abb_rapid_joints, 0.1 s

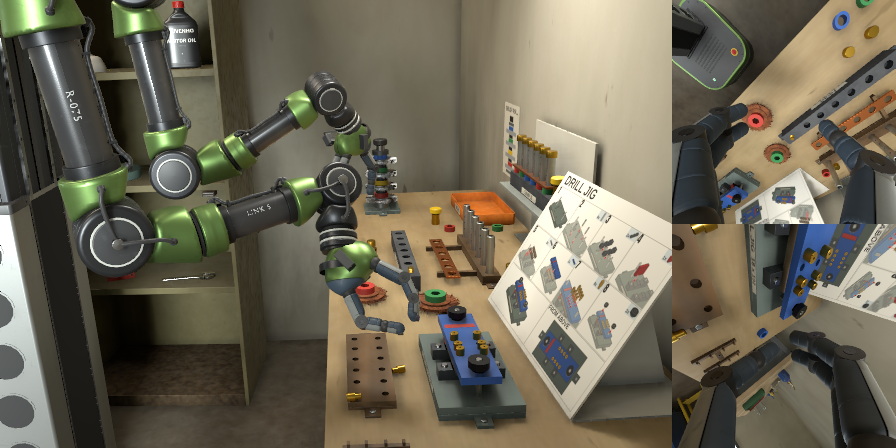R joints -24 0 99 -33 -110 27, 521 -203 128, 64 -54 -55, 74 23 63, 12, tips 0 -15 144, 12 14 146, -12 15 146. L joints 5 -1 122 -21 -86 -151, 482 298 200, 0 0 -100, 77 64 0, 78, tips 0 48 146, 12 -47 147, -12 -47 147. Torso joints 766. Base. Camera 410 -1038 531, 2 96 -29, 100 -3 -4
T_ROB_R: MoveAbsJ [-23.8,-0.1,98.7,-33.3,-109.6,27.2], vmax, fine, tool0;
T_ROB_R: g_MoveTo 12.2;
T_ROB_R: Set_thumb [0.0,-14.6,143.9];
T_ROB_R: Set_index [11.5,14.5,145.8];
T_ROB_R: Set_middle [-11.5,14.9,145.6];
T_ROB_L: MoveAbsJ [5.2,-0.9,121.6,-21.3,-86.0,-150.5], vmax, fine, tool0;
T_ROB_L: g_MoveTo 78.2;
T_ROB_L: Set_thumb [0.0,48.1,145.7];
T_ROB_L: Set_index [11.5,-47.3,146.6];
T_ROB_L: Set_middle [-11.5,-47.1,146.5];
Set_torso [766.2];
Set_base [0.0,0.0,0.0];

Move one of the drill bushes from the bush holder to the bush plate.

T_ROB_R: MoveAbsJ [-30.2,-9.6,100.1,-46.1,-108.7,20.1], vmax, fine, tool0;
T_ROB_R: g_MoveTo 17.8;
T_ROB_R: Set_thumb [0.0,-18.2,145.0];
T_ROB_R: Set_index [11.5,17.5,146.6];
T_ROB_R: Set_middle [-11.5,16.9,146.4];
T_ROB_L: g_MoveTo 78.8;
T_ROB_L: Set_thumb [0.0,48.0,145.8];
T_ROB_L: Set_middle [-11.5,-47.5,146.5];
Set_base [0.2,0.0,0.0];
